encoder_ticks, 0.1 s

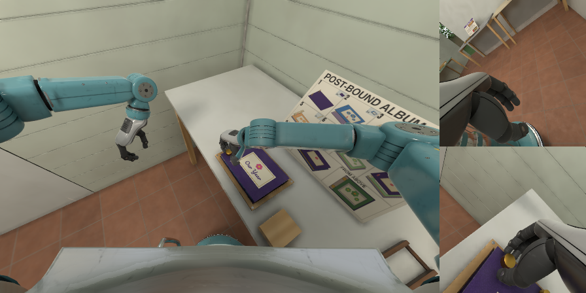R joints 75 32 -92 113 38 -62 56, 456 -36 882, 0 0 -100, 82 57 0, 26, tips 16 24 125, 24 65 126, 6 66 126. L joints 97 38 -107 87 102 -108 -162, 431 287 927, 0 0 -100, 86 -52 0, 33, tips 15 -23 124, 24 -70 125, 7 -71 126. Torso joints 315. Base. Head 0 54. Camera 138 0 1360, 58 0 -81, 0 -100 0
2900,2415,1006,3331,2479,1348,2685,26,16,24,125,24,65,126,6,66,126,3148,2478,829,3039,3212,819,206,33,15,-23,124,24,-70,125,7,-71,126,315,0,0,2048,2049,2666

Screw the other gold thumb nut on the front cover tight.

2892,2411,1011,3334,2461,1325,2716,21,15,30,125,24,63,125,6,68,125,3148,2477,829,3038,3212,819,206,33,15,-23,124,24,-70,125,7,-71,126,315,0,0,2048,2049,2666
